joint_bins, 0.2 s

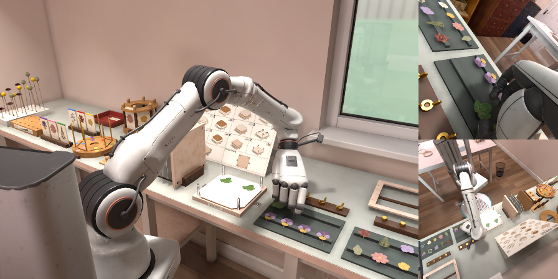R joints 32 50 73 -59 107 111, 491 -394 21, -3 0 -100, -98 -19 3, 27, tips 24 33 155, 23 100 156, 9 62 105, -14 57 94, -31 56 84. Torso joints 477. Base. Camera -460 -382 664, 88 25 -39, 27 -96 -2

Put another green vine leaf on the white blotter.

128 130 128 129 125 130 50 128 128 128 128 128 128 128 128 128 128 128 128 128 128 128 128 128 128 128
